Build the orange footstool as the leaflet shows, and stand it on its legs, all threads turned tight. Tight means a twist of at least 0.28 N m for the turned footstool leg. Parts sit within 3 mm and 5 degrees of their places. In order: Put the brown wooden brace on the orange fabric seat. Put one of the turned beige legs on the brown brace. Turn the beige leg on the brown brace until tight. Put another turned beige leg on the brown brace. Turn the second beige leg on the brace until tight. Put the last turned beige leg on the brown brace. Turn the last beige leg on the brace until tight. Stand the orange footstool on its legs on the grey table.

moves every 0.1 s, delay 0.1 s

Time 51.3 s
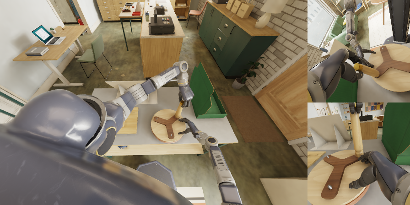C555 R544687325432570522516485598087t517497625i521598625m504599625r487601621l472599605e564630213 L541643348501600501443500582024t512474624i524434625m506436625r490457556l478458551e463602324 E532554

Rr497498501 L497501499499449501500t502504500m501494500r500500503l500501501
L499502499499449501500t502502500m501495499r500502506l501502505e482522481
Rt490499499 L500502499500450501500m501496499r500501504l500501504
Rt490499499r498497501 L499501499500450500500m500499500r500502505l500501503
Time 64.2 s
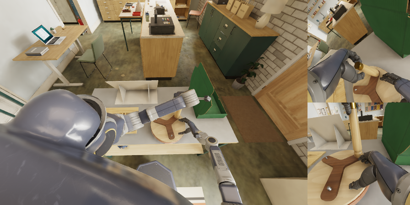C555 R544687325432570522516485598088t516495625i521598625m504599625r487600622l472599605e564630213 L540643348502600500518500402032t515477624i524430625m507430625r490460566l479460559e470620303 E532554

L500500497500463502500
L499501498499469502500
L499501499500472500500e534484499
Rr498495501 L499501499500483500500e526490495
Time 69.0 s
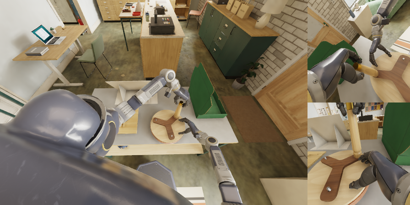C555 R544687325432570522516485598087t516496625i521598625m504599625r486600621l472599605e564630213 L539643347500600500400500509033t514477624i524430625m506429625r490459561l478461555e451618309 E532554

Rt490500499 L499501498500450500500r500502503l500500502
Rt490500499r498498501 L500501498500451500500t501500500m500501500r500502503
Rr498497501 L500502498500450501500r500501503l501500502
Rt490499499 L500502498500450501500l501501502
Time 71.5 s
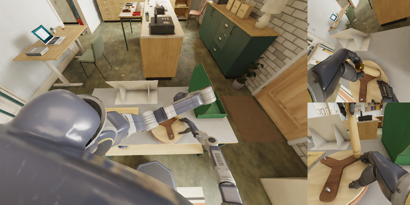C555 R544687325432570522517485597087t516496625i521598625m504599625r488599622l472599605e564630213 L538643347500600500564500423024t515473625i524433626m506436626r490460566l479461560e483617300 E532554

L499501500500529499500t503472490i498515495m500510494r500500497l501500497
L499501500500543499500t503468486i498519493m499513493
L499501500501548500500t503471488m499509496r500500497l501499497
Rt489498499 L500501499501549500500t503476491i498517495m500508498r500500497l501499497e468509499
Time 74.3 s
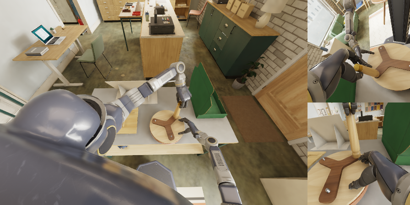C555 R544687325432570522516485597088t516495625i521598625m504599625r487600622l472599605e564630213 L537643347501600501440500580024t511474624i524433625m505436624r490458556l478458551e460607320 E532554

L498502499499449501500t502503500m501496500r500502503l500501501
L499502500499449501500t502503501m501496501r500502506l500502505
Rr497497500 L499501499500450500500m501497501l500501504
Rr497496500 L500501498500450500500t501500501l500501503
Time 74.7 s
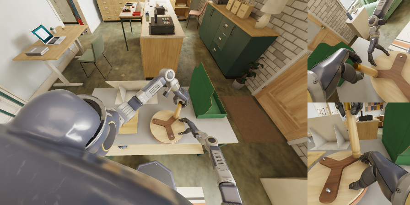C555 R544687325432570522516485598088t516495624i521598625m504599625r487601621l472599605e564630213 L537643347500600500401500515032t514477624i524429625m506429625r490460560l478460554e452620306 E532554

L500501498500450500500t501500500r500500502l501502503e503512481
L500501498500450500500m500501500r500500502l501501503
Rr498496501 L500502498500450501500r500500502
L500502497500450501500i500501500r500500502l500500502
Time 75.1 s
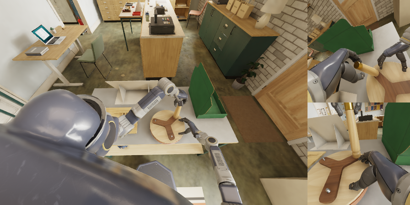C555 R544687325432570522516485598089t516495624i521598625m504599625r487600621l472599605e565630213 L537643347501600499419500441033t515477624i524429625m506429625r490460563l479461558e454627294 E532554

Rt489501500r498495502 L501502497500450501500r500500502
L501502498500450501500l500500501
Rt489502500 L500501499500450501500r500500501
Rr498495501 L500501498500450501500e542480524
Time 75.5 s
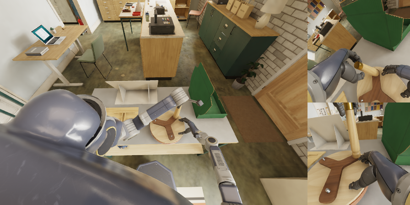C555 R544687325432570522516485597088t516495625i521598625m504599625r487600622l472599605e564630213 L537643347501600500483500401032t515477624i524430625m506429625r490460566l478462559e465625296 E532554

Rr498495501 L500501498500452502500
L500500499500460502500
L500500498500468501500
Rr498495501 L499500498500471500500
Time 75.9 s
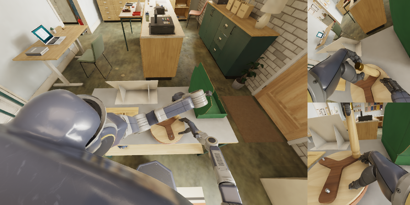C555 R544687325432570522516485597088t517495625i521598625m504599625r488600622l472599605e564630213 L537643347501600500553500415032t515477624i524430625m506429625r490460566l478461559e478619300 E532554

L499500498499479500500e529487498
Rt488501498r498494501
L500501498500499501500
hold
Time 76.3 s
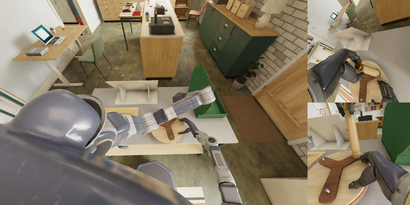C555 R544687325432570522517485597089t517495624i521598625m504599625r488600622l472599605e564630213 L537643347501600500568499426032t515477624i524430625m506429625r490460566l478461559e484618298 E532554

Li500501500m500501500
L498501499t500496500i500505500m500505500
R499507493t488502499r498494500 L498501499500501500500
Lt500496500i500505500m500505500
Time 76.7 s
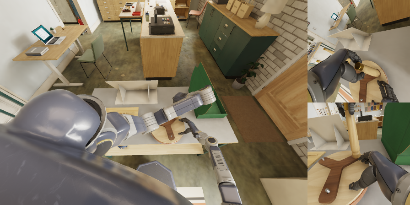C555 R544687325432570523517485597089t516494624i521598625m504599625r488599621l472599605e564630213 L537643347500600500567500426025t515474624i524434625m506434625r490460566l478461559e484618298 E532554

R499508493t488503500 L499501499500502500500t500497500i500501500m500505500
L499501499500505500500t500496500
Rr497494501 L500501499500508500500t501493498i499505498m500503498
L500501500500520500500t502480493i498513496m499508496r500500497l501499498
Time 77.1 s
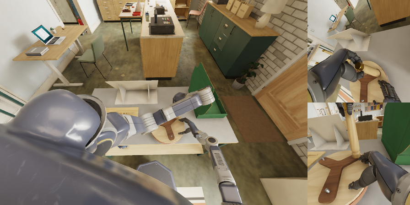C555 R544687325432570522516485598089t517495625i521598625m504599625r488599621l472599605e564630214 L537643347500600500562500422021t515472624i524433626m506438625r490460566l478461559e483619298 E532554

L499502500500537500500t503469487i497519493m499513493
L499501500501547500500t503471488m499511495r500500497l501499497
Rr496494502 L500501499501549500500t503474490i498519494m500510496r500500497e468510498
L500501499500549500500t503473490i498520494m500511496r500500497l500500498
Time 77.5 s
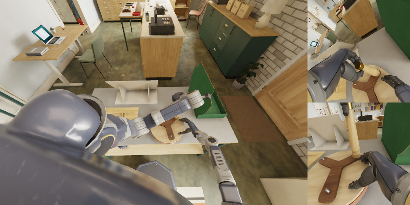C555 R545687325432570522516485597089t517495625i521598625m504599625r488599621l472599605e565630214 L537643347500600500502500400017t515469623i523434625m505440624r490460562l479460556e468625294 E532554

Rt487503499 L500501498500550500500m500511495r500500497l500500498
L501501497500550500500t502476491i497519494m500510496r500500497l500500498
L501502496499550500500t501480493i498516495m500508496l500499498
L501502496499550500500t501484495i499514496m500506497r500499497l500499498
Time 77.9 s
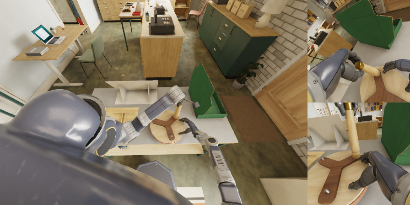C555 R545687325432570523517484597090t517494624i521598625m504599625r488598622l472599605e564630213 L537643348500600501433500426017t515468623i523433626m505439624r490460559l479460554e458628291 E532554

L500502495499550500500t501487496i499513497m501505498l500499498
Rt487505499r496496501 L500502494499550500500t502488497i498512497l500499498
L500502494498550500500t503490497i498513496r499499499e501477544
Rt487506499r496497501 L499502494498551501500
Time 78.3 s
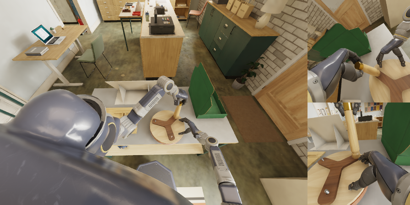C555 R544687325432570523516484597090t517493624i521598625m504599625r488598622l472599605e564630213 L538643348501600502400501492018t512469624i524434626m506438625r490459557l478459551e454623301 E532554

L498502493498551501500m500505498r500498499
Rt487507500r495497501 L498501493498550501500t504488497m500506498
L497501493499550501500t505486495m500506497
L496501493499551501500t506484495i498512496m500507497
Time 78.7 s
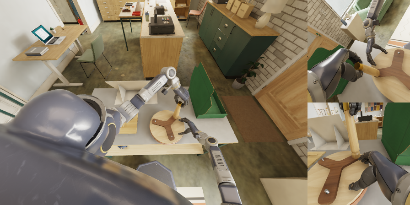C555 R544687325432570522516484597090t517494624i521598625m504599625r488598622l472599605e564630213 L538643348501600502422500563018t511470624i524435625m506439624r490457556l478458551e460611316 E532554

Rt486507500r495497500 L495501493498551502500t507483495
L494500494498537502500t508481494i498512496
Rt486507500 L494500494499516502500t508479493i498513496m500508497
Rr494497501 Lm500507497
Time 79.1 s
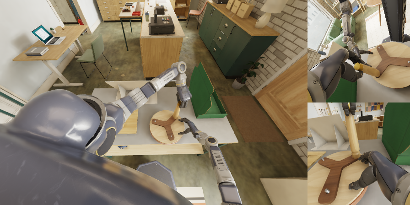C555 R543687325432569522516485598089t517494624i521598625m504599625r488599621l472599605e563630213 L538643347502600501464500593018t512471624i524436625m506439624r490457556l478458551e469601323 E532554

Lt508478493
Lt508479494i498511497
L493500495498499502500t504490498i499505499m500503499
L492500495499497502500t500500499i500499500m500499500
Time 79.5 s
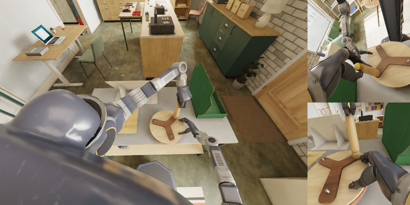C555 R544687325432570522516485598089t517495625i521598625m504599625r488599622l472599605e564630213 L538643347502600501464500593018t511471624i523436625m506440624r490457556l478458551e469601323 E532554

L492501495499484502500t500501500i500498500m500498500
L493501496499465501500t502502500i500497500m500497500
L496501498499453501500t502502500i500496500m500498500
Rt486506499 L498502499499449501500t503503500i500496500m500496500r500502502l500501501e481523480
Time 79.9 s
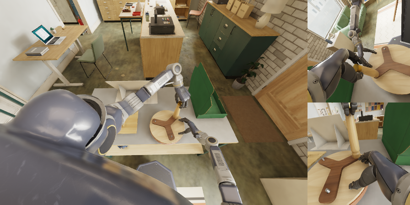C555 R544686325432570522516485598088t516495625i521598625m504599625r487600622l472599605e565630213 L537643347501600501427500568026t511475624i523433625m506433625r490457556l478458551e461611317 E532554

L499502500499449501500m501496499r500501504l500501503
Rr495495501 L499502500499449500500t502501500i500498500m501497499r500503505l501503504
L499501500500449500500t502500500m501498499r500501506l501501505
L499501499500450500500m500499500
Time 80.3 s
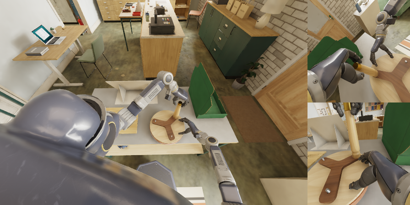C555 R544687325432570522516485598088t516495624i521598625m504599625r487600622l472599605e565630214 L537643347500600500400500495033t514477624i523430625m507428625r490460561l479461555e454623302 E532554

Rt487506499 L500502498500450500500r500500504l500500503
L500502498500450501500m500501501
Rt487505499r496495501 L500502499500450501500r500500502l500500502
L500502500500450501500i500501500m500502500
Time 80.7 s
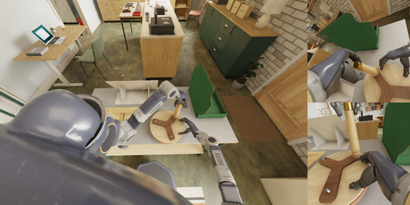C555 R544687325432570522516485598088t516495624i521598625m504599625r487600622l472599605e565630214 L537643347500600500432500427033t515477624i524429625m507428625r490460565l479461558e457628291 E532554

L500501500500450500500
Rr496494500 L500501500500450500500
L500501499500450501500e536483525
Rt488506500 L500501499500449501500i500501500
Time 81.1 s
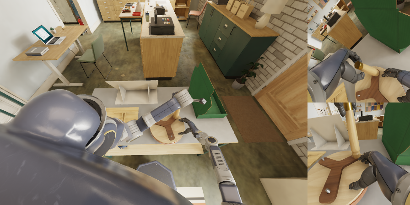C555 R544687325432570522516485598089t516495624i521598625m504599625r487599621l472599605e565630214 L537644347501600499502499400032t515477624i524429625m507429625r490460566l479461559e467626295 E532554

Rt488507500r496494501 L499501500500449501500
L499500500500450501500
Rt488508500 L500500499500464501500
L500500498500484500500e523487503
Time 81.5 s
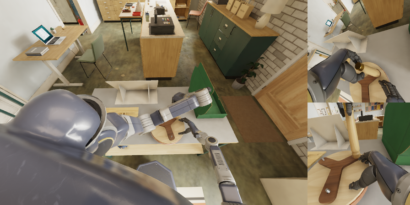C555 R544687325432570522516485598088t516495624i521598625m504599625r487599621l472599605e564630214 L537643347500600501565500424032t515477624i524430625m507430625r490460566l479461559e483618298 E532554

Rr496494502
hold
Rt488508500
L499502501
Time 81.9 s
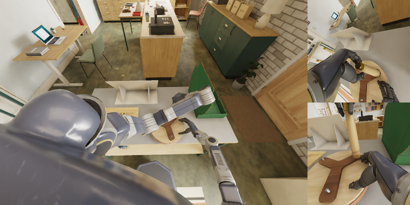C555 R544687325432570522516485598088t516496624i521598625m504599625r487600622l472599605e565630214 L537643347501600500568500427032t515477624i524430625m507430625r490460566l479461559e484618298 E532554

Rr497493501 Lt500497500i500505500m500504500
L499501500500501500500
Lt500497500i500505500m500504500
Rt487509500 L499501500500502500500t500497501i500501500m500504501
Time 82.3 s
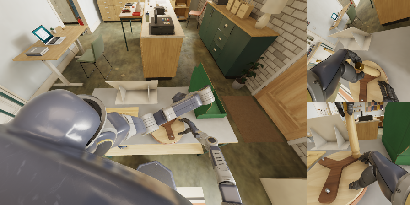C555 R544687325432570522516485598088t516495624i521598625m504599625r488599622l472599605e564630214 L537643347501600500568500426025t515474624i524434626m507433625r490460566l479461559e484618297 E532554

L500501500500503500500
L500501499500506500500t500496500m500502500
L499501499500513500500t501493498i499506499m500504498
L499501500500529500500t502482494i498513496m499508496r500500497l500500498
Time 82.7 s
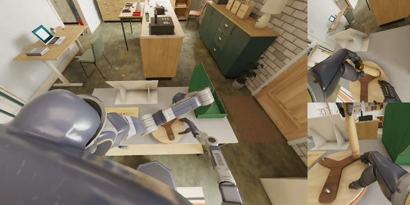C555 R544687325432570522516485598088t516495625i521598625m504599625r488599622l472599605e564630214 L537643347501600500559499419021t515471624i524433626m507437625r490460566l479461559e481620297 E532554

L499502500500543500500t502478492i498516495m499510495l501500497e472510501
L499501500500548500500t502481494i498515496m499507497
L500501499500549500500t501483495r500500497l501499498
L500501498501549500500t501485495i498513496m500505498l500500498
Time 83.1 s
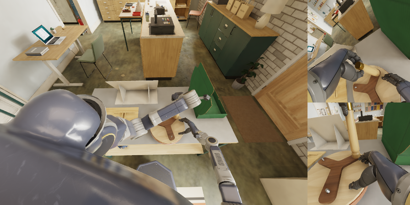C555 R545687325432570522516485598088t516495624i521598625m504599625r488599622l472599605e565630214 L537644347500600499493499400017t515469624i524433626m505440624r491460562l479460556e467626293 E532554

L500502497500550500500t500487496i499512497m501504499r499500497l500500498
L501502497500550500500t500490497i499511497m501503499r499500497l500500498
Rt487510500 L501502496500550500500t500493498m501502499l500499498e488495515
L501502495499550500500t501495499m500502500r500499497l500499498
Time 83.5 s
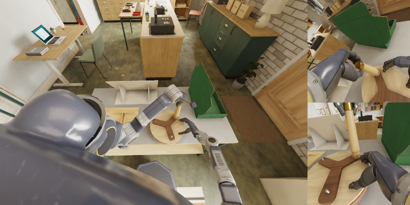C555 R545687325432570522516485597089t516495624i521598625m504599625r488598621l472599605e564630213 L537643348500600501427501432017t514467623i524432626m506440624r490460559l479460553e457628290 E532554

L501502494498550500500t501497499i498511497m500501500l500499498
Rr496495501 L500502493498550500500
L500503492498551500500t500497499m501500500r500499499l500499499
Rr495496501 L499503492498551500500i499511498m501498501
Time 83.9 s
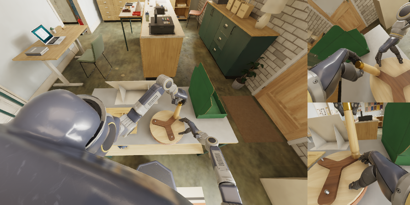C555 R544687325432570522516485598089t516495624i521598625m504599625r488597622l472599605e564630213 L537643348500600502400500500016t515467623i523431626m505442623r490459557l478459551e455623302 E532554

L499502491498546501500r500498499
Rr494497502 L499501490498528501500t500496499i499512497m501494502
Lt500497500m501492503
L497501489498503501500t500498500i500510498
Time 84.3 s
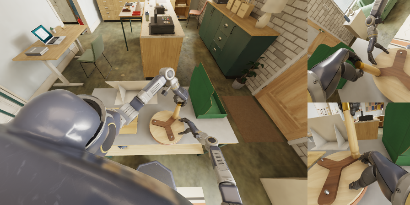C555 R544687324432570522515485598088t516495625i521598625m504599625r489598622l472599605e564630212 L537643348501600502409500541015t514468623i523432626m505445622r490457556l478458551e457617310 E532554

Rt487510500r493497501 Lt500498500r500500501
Rr493497500 Lt500499500i500509498l501501501
Li499512497r500501502
Rr492497500 L498502491497503501500t501494498i498515496
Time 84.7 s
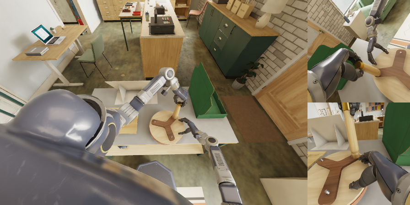C555 R544687324432570522515485598087t516496625i521598625m504599625r488599622l472599605e564630212 L537643348501600502409500541017t513470624i524434626m505442624r490457557l479459552e457617310 E532554

R500507493 L497502491498503501500t502489497m501498501r499500500
L498502495499503501500t506485496i498508498m500506498r499499499l500499499
R501506495t488507499 L498502496499505501500t508483495i498507497m500508497r500499498
Rt488506499r496495500 L497502496499513501500m500507497
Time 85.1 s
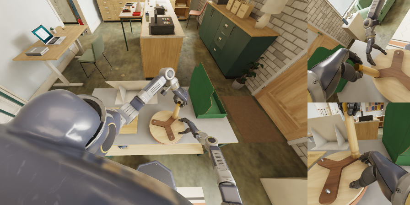C555 R544686325432570522515485598085t515498625i521598625m504599625r486600622l472599605e564630213 L536643347502600501411501547019t510472624i523438625m506437626r490457557l478458551e458616311 E532554

Rt489505499 L497502495499523502500t509483495i499508497
L497501495499530502500t508481494i499511497m500509496
L496501494499535502500t506477492i499513496m500510496
Rr497496501 L495501493499537502500t503475491i498514495m499511495
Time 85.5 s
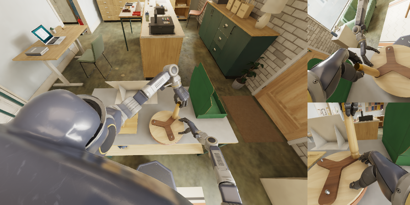C555 R544686325432570522516485598086t515497625i521598625m504599625r486599621l472599605e564630213 L536643347501600501439500579019t516472624i524437625m506437625r490457556l478458551e463608319 E532554

Rt490506500 L495501494498536501500
Rr497497501 L496501494498525501500i498511496
L497500495499511501500t500475491
Rr498497501
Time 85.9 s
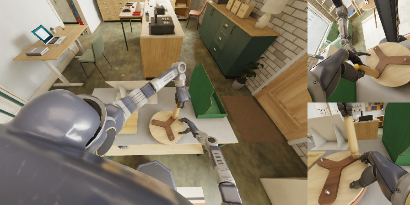C555 R544687325432570522516485598086t515498625i521598625m504599625r486599621l472599605e564630213 L535643347501600500471500596018t518471624i524440624m505438625r490457556l478458551e470601323 E532554

Rt490505500 L498501495t498476491i498508497
hold
Rt490505500r498497501 Lt497476492
Rt490504499 L498500497500500500500
hold
Rt490503499
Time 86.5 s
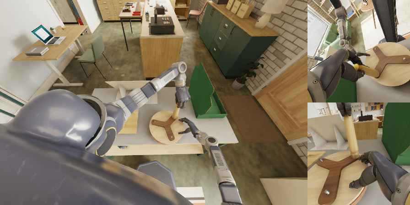C555 R544687325432570522516485598086t516498625i521598625m504599625r487599622l472599605e564630213 L535643347502600501471500596018t518471624i523439624m505437625r490457556l478458551e470601323 E532554

Rt490502499 Lt496476492m501512495
hold
Rt491502500 L498501497500500500500
Lt495476492i499508498
hold
